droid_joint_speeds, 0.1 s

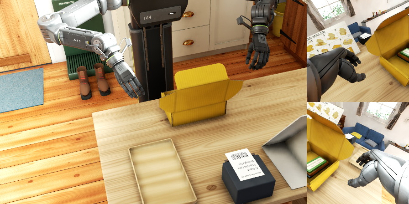R joints 76 66 -76 109 71 -47 49, 559 -217 163, 6 37 -93, 99 9 10, 55, tips 13 6 104, 18 74 106, 3 73 106, -11 73 102, -23 74 92. L joints 62 64 -59 108 70 -53 44, 561 222 165, 6 -38 -92, -99 10 -11, 31, tips 12 -17 104, 18 -60 105, 3 -61 105, -11 -61 102, -23 -62 92. Torso joints 671. Base. Camera 1565 -389 896, -77 17 -62, 27 96 -7

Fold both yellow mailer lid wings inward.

[0.08, -0.58, 0.05, -0.94, 0.23, -0.18, -0.26, 0.57, 0.000, 0.020, 0.000, 0.000, -0.025, 0.000, 0.000, -0.011, 0.000, 0.000, -0.024, 0.000, 0.001, -0.025, -0.004, 0.26, -0.71, -0.02, -1.06, 0.19, -0.23, -0.37, 0.63, 0.000, 0.000, 0.000, 0.000, 0.000, 0.000, 0.000, 0.000, 0.000, 0.000, 0.000, 0.000, 0.000, 0.000, 0.000, 0.000, 0.000, 0.000, 0.00]
